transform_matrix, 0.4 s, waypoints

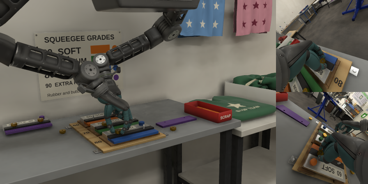R 281 -34 903, 0 0 -100, -99 16 0, 17, tips 15 31 123, 24 64 125, 6 62 124, -10 40 63. L 60 86 901, 0 1 -100, 62 78 1, 19, tips 16 -29 124, 24 -62 125, 7 -64 124, -10 -43 56. Base. Camera -773 578 1236, 80 -56 -21, -58 -82 -3
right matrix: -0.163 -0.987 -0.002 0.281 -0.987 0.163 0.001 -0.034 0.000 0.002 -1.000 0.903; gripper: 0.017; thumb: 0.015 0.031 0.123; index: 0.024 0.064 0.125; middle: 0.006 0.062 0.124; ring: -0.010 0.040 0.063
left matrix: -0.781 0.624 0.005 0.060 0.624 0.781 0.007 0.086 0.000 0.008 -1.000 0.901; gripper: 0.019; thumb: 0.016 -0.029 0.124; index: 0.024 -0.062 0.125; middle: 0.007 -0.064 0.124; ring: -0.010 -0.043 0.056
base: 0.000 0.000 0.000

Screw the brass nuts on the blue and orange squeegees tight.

right matrix: -0.723 -0.690 -0.001 0.280 -0.690 0.723 0.000 -0.034 0.001 0.001 -1.000 0.902; gripper: 0.003; thumb: 0.015 0.037 0.122; index: 0.022 0.059 0.124; middle: 0.006 0.061 0.123; ring: -0.010 0.040 0.058
left matrix: -1.000 0.031 0.001 0.061 0.031 1.000 0.004 0.085 -0.001 0.004 -1.000 0.902; gripper: 0.027; thumb: 0.016 -0.026 0.124; index: 0.024 -0.067 0.125; middle: 0.007 -0.068 0.124; ring: -0.010 -0.042 0.056
